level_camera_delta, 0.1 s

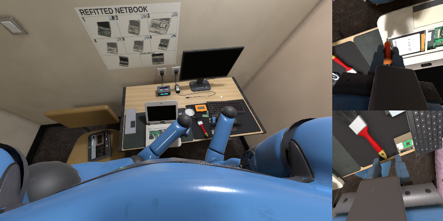R 336 759 290, -1 100 -1, 99 1 -10, 32. L 93 755 240, -1 100 0, -93 -1 37, 20. Base. Head -5 60. Camera 1614, 0 87 50, 100 0 0

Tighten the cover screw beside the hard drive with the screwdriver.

R500500501 L499504500500527500481 B500500500
